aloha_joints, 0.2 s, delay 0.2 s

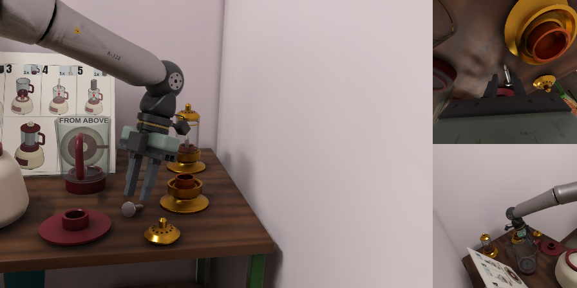R joints -60 74 -37 51 34 84 165, 482 440 786, -24 -24 -94, 71 -71 0, 29. Torso joints 493. Camera 456 -291 1106, 23 93 -29, 97 -22 5
[-1.040, 1.288, -0.647, 0.889, 0.592, 1.473, 2.880, 0.26, 0.493]

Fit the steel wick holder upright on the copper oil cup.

[-1.051, 1.298, -0.639, 0.896, 0.543, 1.439, 2.744, 0.26, 0.493]
